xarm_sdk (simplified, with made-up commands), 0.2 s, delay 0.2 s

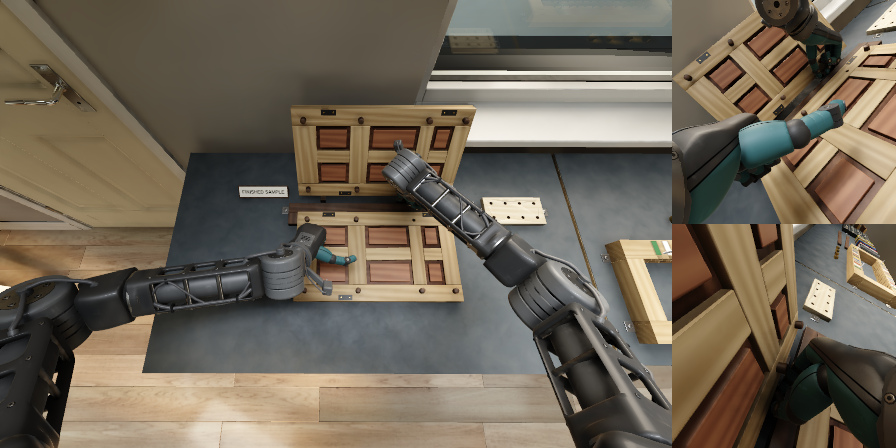R 585 -202 34, 14 24 -96, -6 -97 -25, 5, tips 16 32 125, 16 60 126, 6 44 68, -10 41 61. L 416 48 85, 0 0 -100, -96 29 0, 0, tips 109 -41 66, 20 -42 64, 5 -40 64, -10 -38 58. Base. Head 0 69. Camera 216 0 785, 36 0 -93, 0 -100 0
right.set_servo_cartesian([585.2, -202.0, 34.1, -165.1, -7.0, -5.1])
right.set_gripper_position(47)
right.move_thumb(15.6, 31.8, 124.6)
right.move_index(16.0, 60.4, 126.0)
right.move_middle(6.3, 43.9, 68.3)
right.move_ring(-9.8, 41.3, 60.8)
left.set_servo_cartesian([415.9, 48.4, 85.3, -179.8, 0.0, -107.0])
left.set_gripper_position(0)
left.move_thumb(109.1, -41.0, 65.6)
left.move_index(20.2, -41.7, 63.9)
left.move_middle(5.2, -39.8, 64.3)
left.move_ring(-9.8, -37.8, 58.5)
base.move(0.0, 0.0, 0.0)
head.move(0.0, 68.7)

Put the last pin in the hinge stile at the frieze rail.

right.set_servo_cartesian([581.3, -202.0, 38.8, -165.0, -7.0, -5.1])
right.set_gripper_position(0)
right.move_thumb(16.2, 36.3, 123.5)
right.move_index(16.6, 55.6, 124.8)
right.move_middle(6.3, 43.8, 68.8)
left.set_servo_cartesian([416.0, 48.7, 85.5, -179.8, 0.1, -106.9])
left.move_thumb(109.2, -40.5, 65.8)
left.move_index(20.3, -41.2, 64.1)
left.move_middle(5.2, -39.8, 64.2)
base.move(0.0, -0.1, 0.0)
